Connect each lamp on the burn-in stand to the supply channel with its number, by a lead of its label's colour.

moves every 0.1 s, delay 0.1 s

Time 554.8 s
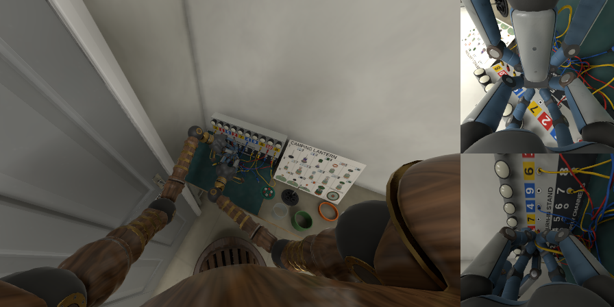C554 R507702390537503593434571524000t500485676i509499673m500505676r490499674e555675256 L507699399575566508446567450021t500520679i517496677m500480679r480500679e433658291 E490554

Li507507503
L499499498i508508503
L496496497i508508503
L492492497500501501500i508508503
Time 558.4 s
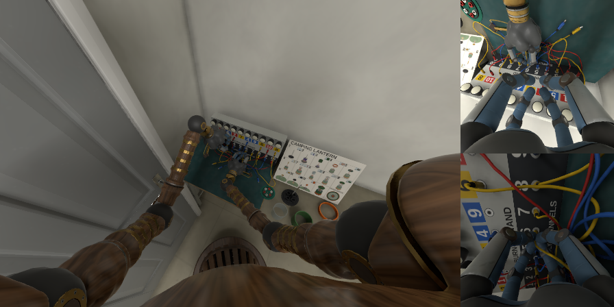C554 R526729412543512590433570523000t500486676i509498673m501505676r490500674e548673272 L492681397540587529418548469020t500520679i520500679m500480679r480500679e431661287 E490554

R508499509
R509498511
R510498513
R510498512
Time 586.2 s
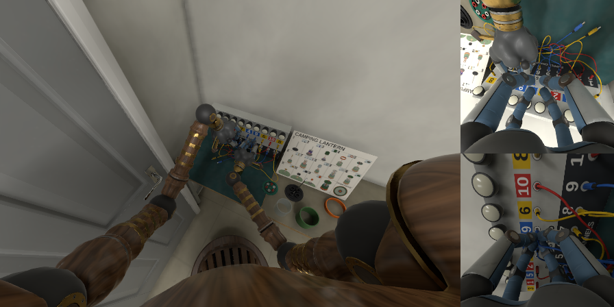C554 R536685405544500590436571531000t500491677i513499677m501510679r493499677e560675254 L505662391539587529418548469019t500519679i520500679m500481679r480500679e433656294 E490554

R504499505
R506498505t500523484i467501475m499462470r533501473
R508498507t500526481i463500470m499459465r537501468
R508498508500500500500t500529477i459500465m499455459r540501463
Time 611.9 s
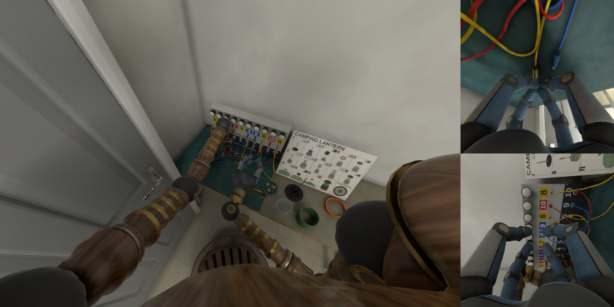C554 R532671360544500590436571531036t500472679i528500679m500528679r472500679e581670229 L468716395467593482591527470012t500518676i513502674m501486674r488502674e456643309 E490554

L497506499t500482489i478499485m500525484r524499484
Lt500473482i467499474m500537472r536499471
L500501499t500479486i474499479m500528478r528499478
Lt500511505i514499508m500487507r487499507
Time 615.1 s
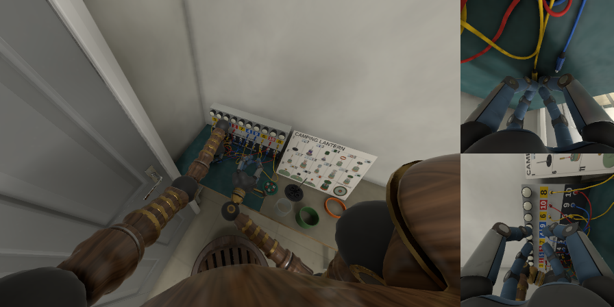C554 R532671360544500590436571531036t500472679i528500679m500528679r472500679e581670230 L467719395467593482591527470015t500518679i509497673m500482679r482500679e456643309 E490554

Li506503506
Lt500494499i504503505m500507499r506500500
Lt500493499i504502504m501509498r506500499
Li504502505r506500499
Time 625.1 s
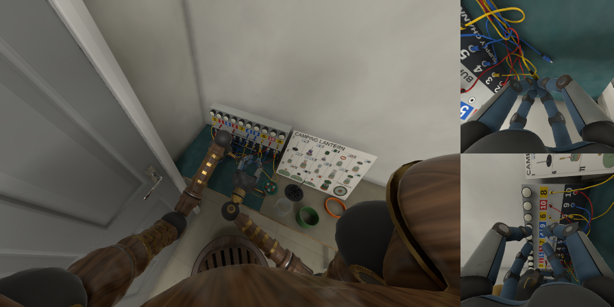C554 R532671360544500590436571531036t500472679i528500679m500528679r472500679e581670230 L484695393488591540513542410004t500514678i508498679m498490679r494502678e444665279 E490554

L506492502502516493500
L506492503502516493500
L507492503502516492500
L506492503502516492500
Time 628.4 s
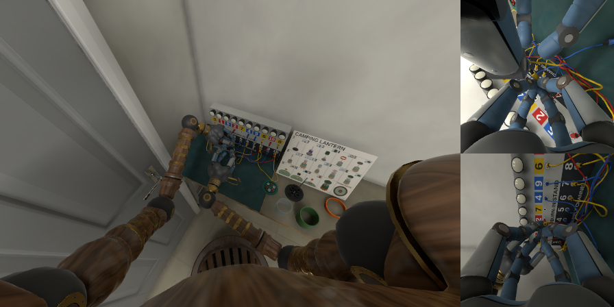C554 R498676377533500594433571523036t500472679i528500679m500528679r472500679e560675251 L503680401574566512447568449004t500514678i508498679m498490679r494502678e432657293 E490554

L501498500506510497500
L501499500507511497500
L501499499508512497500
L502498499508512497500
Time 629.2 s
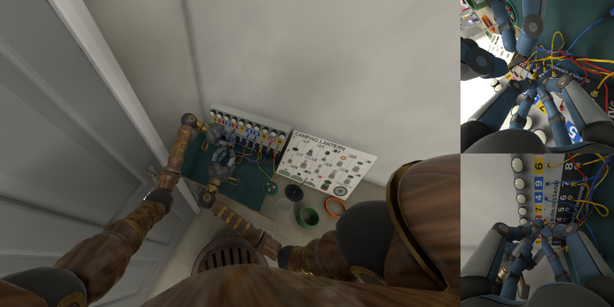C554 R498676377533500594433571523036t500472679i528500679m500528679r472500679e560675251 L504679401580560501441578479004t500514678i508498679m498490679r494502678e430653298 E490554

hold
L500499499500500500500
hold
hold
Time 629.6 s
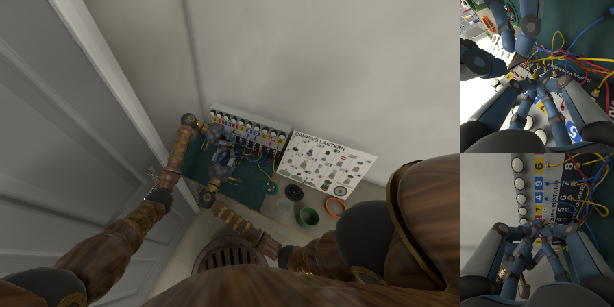C554 R498676377533500594433571523036t500472679i528500679m500528679r472500679e560675251 L504679401580560501442579480004t500514678i508498679m498490679r494502678e430653298 E490554

R503501502498498498500
R506503506495496495500
R509505509492494492500
R510506512491492491500t500501500i499500500m500499500r501500500
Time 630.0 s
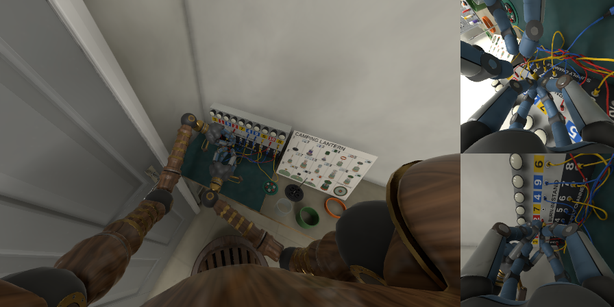C554 R500677379529504596436575517036t500472679i528500679m500528679r472500679e562675249 L504679401580560500442579480004t500514678i508498679m498490679r494502678e430653299 E490554

R510506515492493492500
R509506516494494494500t500503500i497500500m500497500r503500500
R507505517t500503499i496500498m500496498r504500498
R505504516t500509495i486500493m500486493r514500493
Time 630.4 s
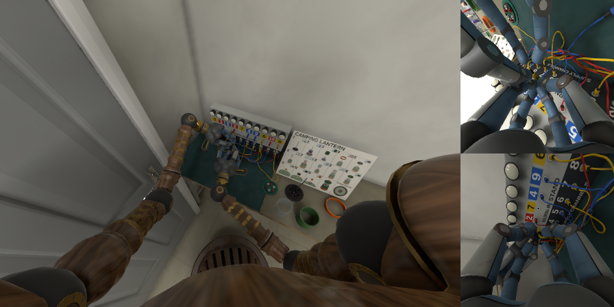C554 R503681387521511597444583502032t500474679i526500679m500526679r474500679e565675247 L504679401580560501442579480004t500514678i508498679m498490679r494502678e430653299 E490554

R503503512t500501499i498500499m500498499r502500499
R502501507500500500500t500507497i491500496m500491496r510500496
R501500502t500512494i483500491m500483491r517499491
Rt500517490i477500485m500477485r523499485
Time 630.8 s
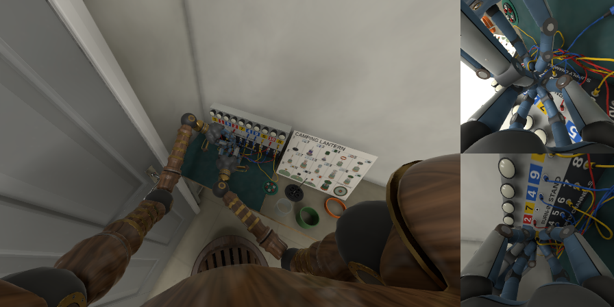C554 R504682391521511597444583502015t500482675i516500674m500516674r484501674e563675248 L504679401580560501442579480004t500514678i508498679m497490679r494502678e430653298 E490554

R500499499t500492505i512500506m500510506r490500506
Rt500492505i507501505m500509506r492500505
Rt500501500i495501498m500497499r504500498
Rt500515491i478500486m500479487r520499487
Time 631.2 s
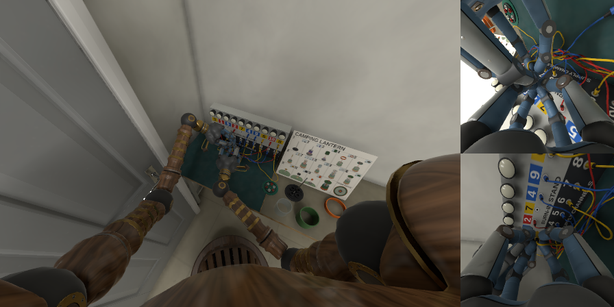C554 R504682392520511597444583502017t500480677i518500676m500517676r485501675e563675249 L504679401580560500442579480004t500514678i508498678m497490679r494502678e430653299 E490554

Rt500516490i477500485m500478485r522499486
Rt500491505i510500506m500512507r489500506
Rt500498502i500500501m500502502r499500501
Rt500507496i488500493m500490494r511500493
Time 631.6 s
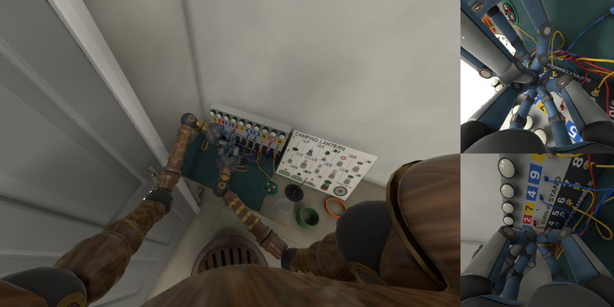C554 R504682392520511597444583502008t500484675i513500674m500512674r488500674e563675249 L504679401580560501442579480004t500514678i508498678m497490679r494502678e430653299 E490554

Rt500514492i480500487m500481487r519500488
Rt500509495i485500491m500486491r514500492
Rt500506497i489500494m500491495r510500495
Rr511500494
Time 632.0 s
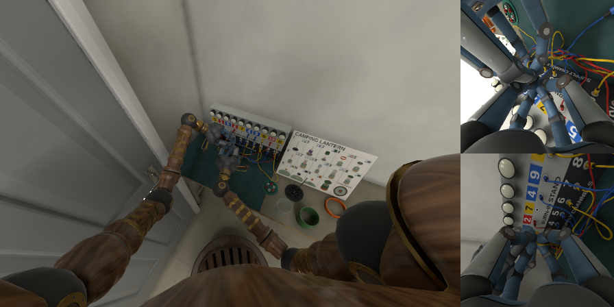C554 R504682392521511597444583502001t500487674i511500673m501509672r490500673e563675249 L504679401580560501442579480004t500514678i508498678m497490679r494502678e430653299 E490554

Rt500507496i487500492m499489494r512500493
Rt500508496i486500492m499488493
Rt500509495i486500491r513500491
Ri485500491m500487492r514500491
Rt500511494i483500489m500485490r516500490
Rt500512492i481500487m500483488r518500488 Li458502462m503545460r541498463
Rt500513492i479500486m500481487r520500487 Lt500479485i469502474m503534473r530498475
L501499498t500494495i493502491m503510490r506498492
Rt500513492 Lt500506501i511502500m503492499r488498501
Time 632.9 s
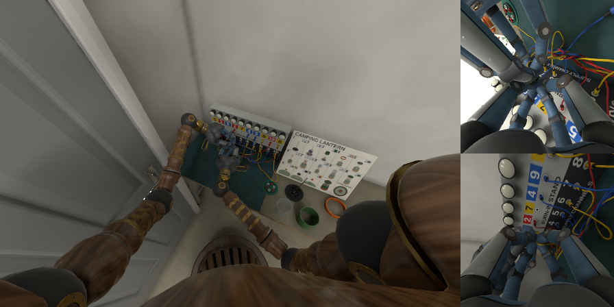C554 R504682391520511597444583502001t500488675i511500674m501508673r491501673e563675249 L504679401580560501442579480004t500514678i508498678m497490679r493502678e430653299 E490554

Rr520499486 Lt500507501i512502501m503490500r487498502
hold
Li511501504
Li511502505
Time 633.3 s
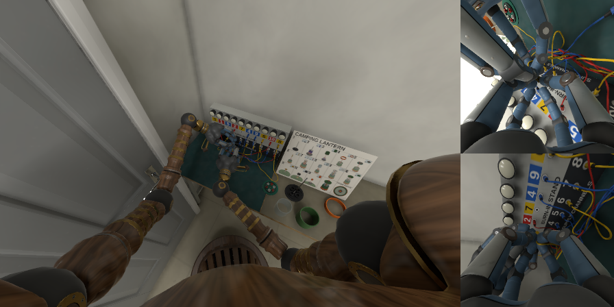C554 R504682391521511597444583502000t500488675i510500674m501508673r491501674e563675248 L504678401580560501442579480020t500521678i513499675m500480679r481500679e430653299 E490554

Li512502505
Li513502505
L500500498i513502506
L498498498i513503506
L494495497i513503506
L489491497501499502500i513503505
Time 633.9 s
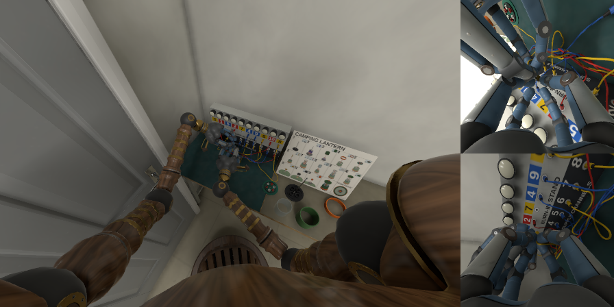C554 R504682391521511597444583502000t500488675i510500674m501508673r491501674e563675248 L503678401580560501442579480022t500521678i518499677m500479679r480500679e430653299 E490554

L483487497501498503500i507502503r501500500
L482484498502497506500t500499501r500499500e490498499
L482483499503495510500t500499500i497500499
L484484499504493513500i495500498
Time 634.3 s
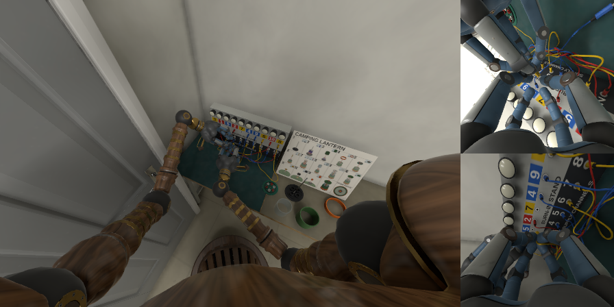C554 R504682392520511597444583502001t500488675i510500674m501508673r491501674e563675249 L497673400577564504438576479022t500521679i526501681m500479679r480500679e427654297 E490554

L486485499504492514500i495499498r501500500
R501500501501502501500 L486484500504491515500i495499499m500501500
R502500505503503502500 L486485499504491515500
R503499510504506504500 L487486500504492514500
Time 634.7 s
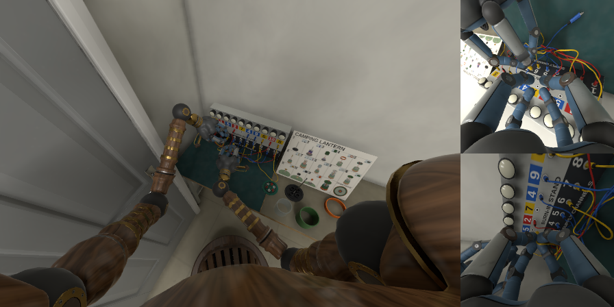C554 R505682392521511597444583503001t500488675i510500674m501508673r491501674e563675249 L489667401561578517426563475021t500520679i521500679m500480679r480500679e425654296 E490554

R504500515505509505500 L488487499504493513500
R505501519507510506500 L491489499503494510500
R507502522508511507500 L495493499502496506500
R509502523506509506500 L498496499
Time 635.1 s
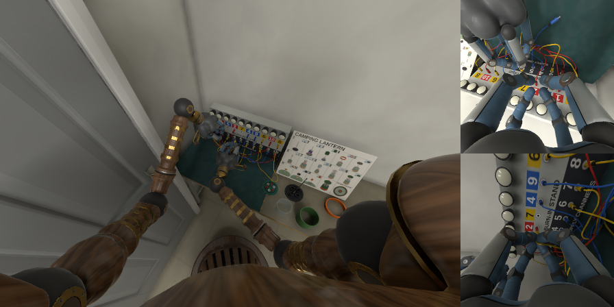C554 R507683399532505595439577517001t500488675i510500674m501508673r491501674e556675257 L483662402543586528419550469020t500520679i519500679m500480679r481500679e425654296 E490554

R510502524505507504500 L500498499500500501500
R510502522503505503500
R509502518
R507502513
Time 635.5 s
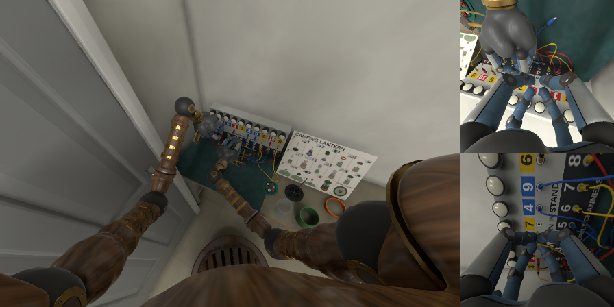C554 R511684409543500590437571530001t500488675i510500674m501508673r491501674e549674266 L483661401540587529418548468020t500520679i519500679m500480679r481500679e425653297 E490554

R505501508500500500500
R503500503 L500499499
hold
R500499499
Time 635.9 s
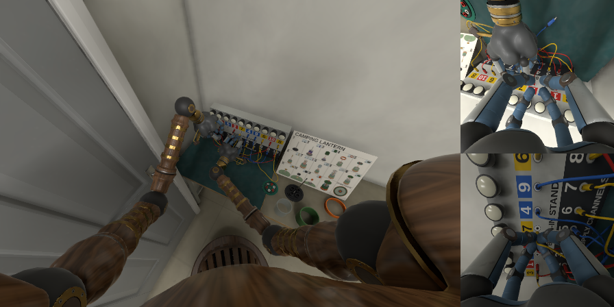C554 R513685413543500590436571531001t500488675i510500674m501508673r491501674e548674269 L483661401540587529418548468020t500520679i519500679m500480679r481500679e425653297 E490554

hold
Rt500517488i474500481m499476482r525499481
R502499502t500524482i465500471m499468472r533499471
R504500506t500525481i464500470m500467471r534499470
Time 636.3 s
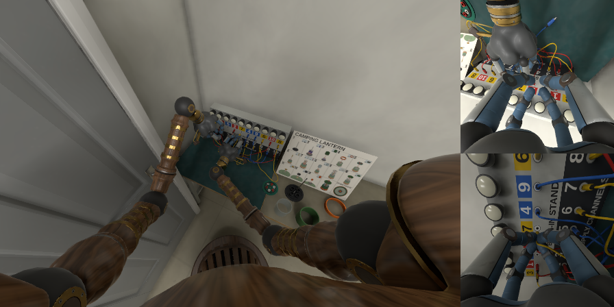C554 R513685414543500590436571531000t500488675i510500674m500508673r491501674e548674269 L483661402540587529418548468020t500520679i519500679m500480679r481500679e425653297 E490554

R505500508i465499469
R505499508m500466470
R504498507
R504498506
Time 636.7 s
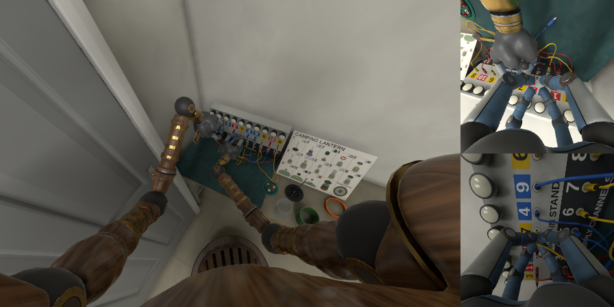C554 R515685417543500590436571531000t500489674i510501674m500508673r491501673e547673270 L483661402540587529418548468020t500520679i519500679m500480679r481500679e425653297 E490554

R505498507
R507498508
R508498509
R508498509
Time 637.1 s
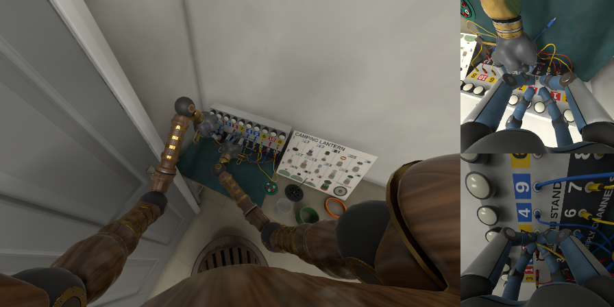C554 R516685420543500590436571530000t500488675i510501674m500508673r491501673e547673272 L483661402540587529418548468020t500520679i519500679m500480679r481500679e425653297 E490554

R508498508
hold
hold
hold
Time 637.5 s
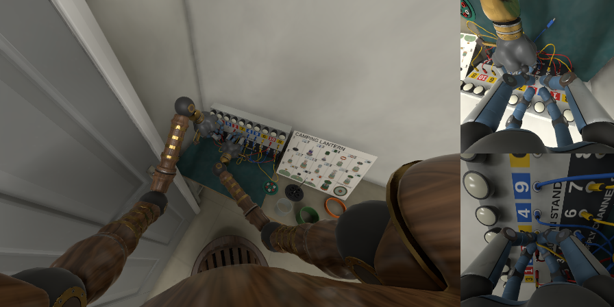C554 R517685420543500590436571530000t500489674i510501673m500508673r491501673e547673272 L483661402540587529418548469020t500520679i519500679m500480679r481500679e425653298 E490554

R504498503
R500499500
R499499498
Ri465499470m500467471
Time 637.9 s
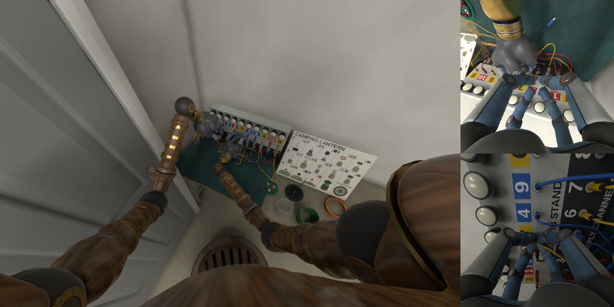C554 R516685419543500590436571530000t500489674i510501674m500508673r491501673e547673272 L483661402540587529418548468020t500520679i519500679m500480679r481500679e425653297 E490554

R500499498t500517488i475499480m500476481r525499480
Rt500502498i495499496m500497497r504499496
Rt500490503i511499504m500513505r488499504
Rt500489504i514499505m500516506r485499506
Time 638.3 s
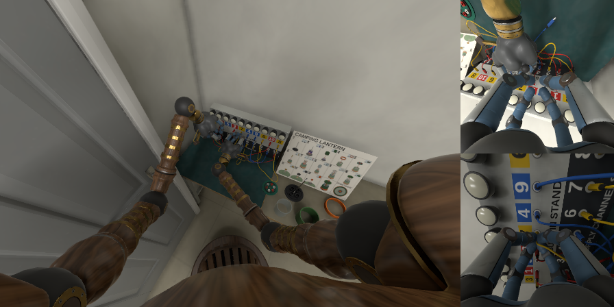C554 R516685419543500590436571531001t500488675i510501674m500508673r491501673e546673271 L483661401540587529418548468020t500520679i519500679m500480679r481500679e425653297 E490554

Rt500489505i514499506m500516507r485499507
Rt500496502i506500503m500507503r494500503
Rm500501500
R500499498t500501499i499500499r501500499
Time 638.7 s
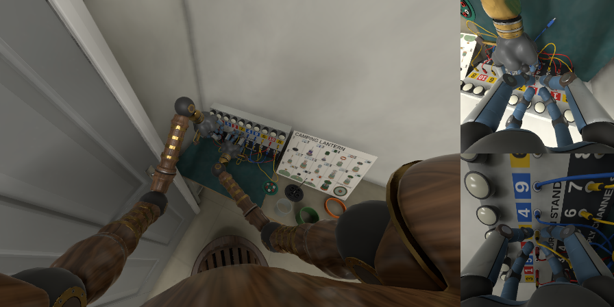C554 R516685419543500590436571531029t500476679i524500680m500524680r476500680e547673271 L483661401540587529418548468020t500520679i519500679m500480679r481500679e425653297 E490554

R498498495
R496497490t500501500
R493494483
R491490479
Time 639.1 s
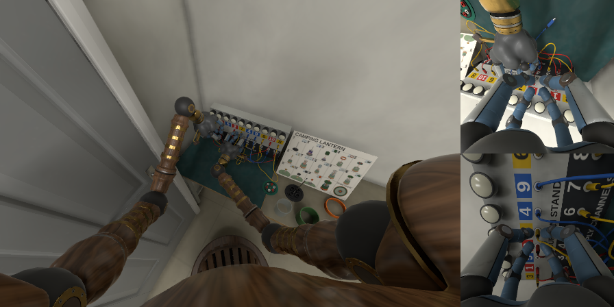C554 R514684416543500590436571530026t500477679i523500678m500523679r477500679e547674270 L483661401540587529418548468020t500520679i519500679m500480679r481500679e425653297 E490554

R492490481
R493491485t500498500i502500500m500502500r498500500
R495493486
R496496485t500497500i503500500m500503500r497500500
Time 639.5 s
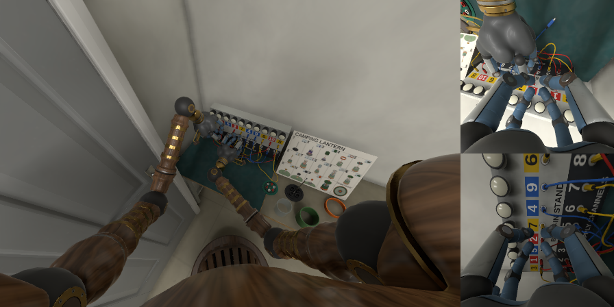C554 R511680408543500590436571530028t500476679i524500678m500524679r476500679e549674266 L483661402540587529418548468020t500520679i519500679m500480679r481500679e425653297 E490554

R494496478
R492494468t500497500i503500500m500503500r497500500
R491493460 L501500498500498500500
R493492456 L501501497500495500500
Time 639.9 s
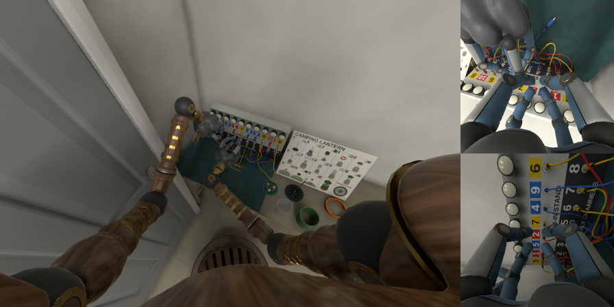C554 R508679397543500590436571530034t500473679i527500678m500527679r473500679e552675261 L483661401540587529418548468020t500520679i519500679m500480679r481500679e425653297 E490554

R499492456 L501503497499492500500
R509492459 L501504497499489499500
R521492463 L501506496499485499500
R532493466 L501506495498483499500
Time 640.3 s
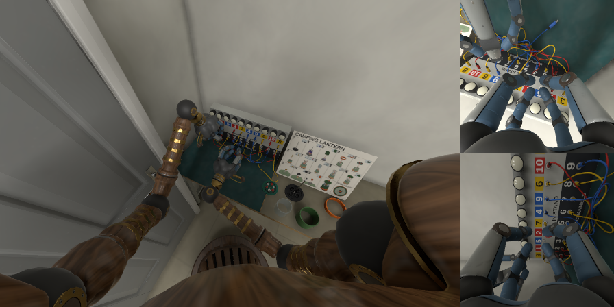C554 R509675379542500591436571530036t500472679i528500678m500528679r472500679e560675252 L483663401536587533424548456020t500520679i519500679m500480679r481500679e427655294 E490554

R538493468e533496470 L502506495498482499500
R540493471e534494471 L502507496498482499500
R535494475 L501506496498482499500
R530495479 L501506496498482498500
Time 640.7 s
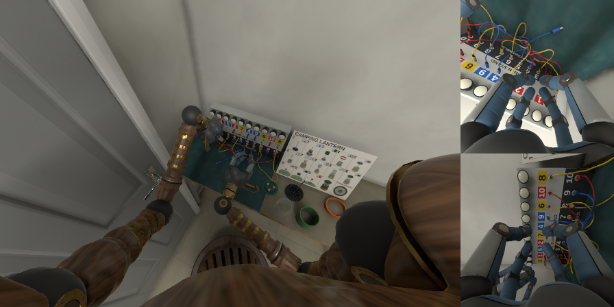C554 R525672366543501591436571530036t500472679i528500678m500528679r472500679e574673238 L483666400528588539440548436020t500520679i519500679m500480679r481500679e430659290 E490554

R521496484 L501507496498482498500
R513497490 L501506496498482499500
R506498495 L501506495498483499500
L501506496498483499500
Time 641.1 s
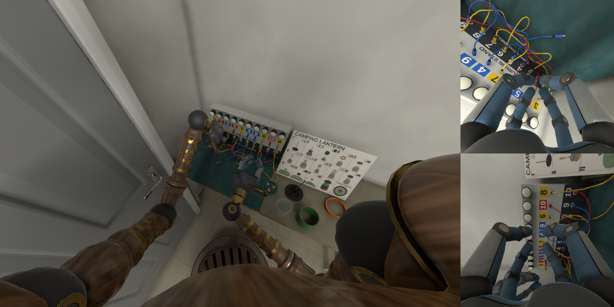C554 R533671360543500590436571530036t500472679i528500678m500528679r472500679e583670230 L483669399519588543462547420020t500520679i519500679m500480679r481500679e434661287 E490554

L501506496498482499500
L501506495498482499500
L500506495498482499500
L501507496498482499500
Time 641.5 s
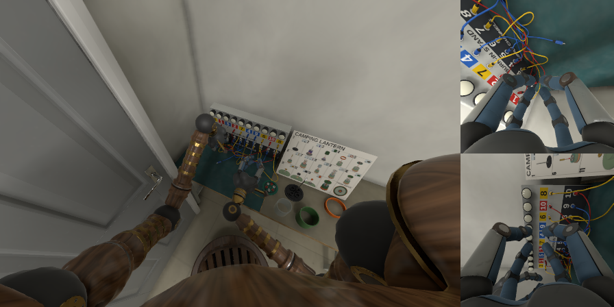C554 R534671360543500590436571531036t500472679i528500678m500528679r472500679e583670229 L483672397509590543486544411020t500520679i519500679m500480679r481500679e437662286 E490554

L501507496498482499500
L501506496498482499500
L501506496498483499500
L501506496498483499500
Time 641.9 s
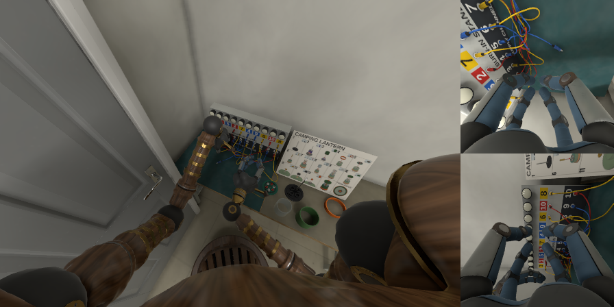C554 R534671360543500590436571531036t500472679i528500678m500528679r472500679e583670229 L483676396499591541512541410020t500520679i519500679m500480679r481500679e441662286 E490554

L501506496498482498500
L500506496498482498500
L501506496498483499500
L501506497498482499500
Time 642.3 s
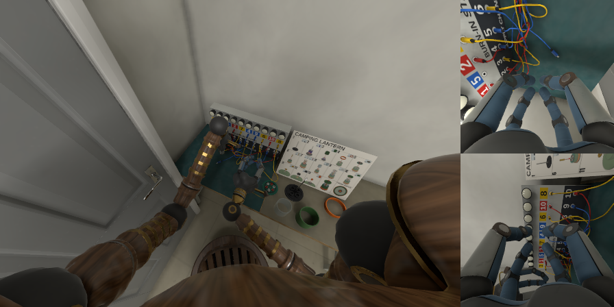C554 R534671360543500590436571531036t500472679i528500678m500528679r472500679e583670229 L483679394490592537537538415020t500520679i519500679m500480679r481500679e444661287 E490554

L500505497498482499500
L500506496498483499500
L500506496498483498500
L501506496498482498500
